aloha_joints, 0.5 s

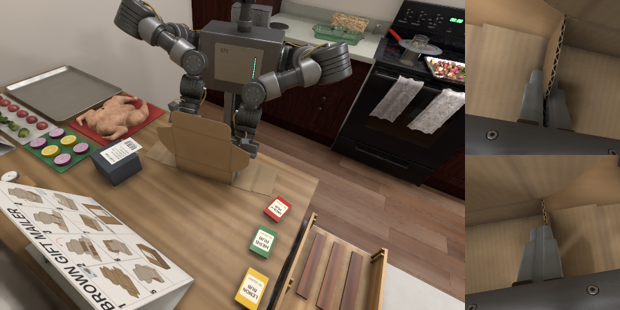R joints 120 9 -115 111 -68 -13 12, 581 -88 75, 58 -2 -82, -3 -100 0, 0. L joints 115 15 -120 107 -58 -12 -5, 596 117 19, 47 -4 -88, -9 -100 0, 2. Torso joints 607. Base. Camera 1123 196 642, -69 -13 -71, -24 97 6
[2.004, 0.262, -2.096, 1.866, -1.019, -0.207, -0.091, 0.02, 2.100, 0.154, -2.015, 1.934, -1.187, -0.232, 0.210, 0.00, 0.607, 0.000, 0.000, 0.000]

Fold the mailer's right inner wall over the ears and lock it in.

[1.988, 0.271, -2.106, 1.877, -1.004, -0.248, -0.099, 0.00, 2.141, 0.338, -2.014, 1.921, -1.190, 0.017, 0.053, 0.00, 0.608, 0.000, 0.000, 0.000]
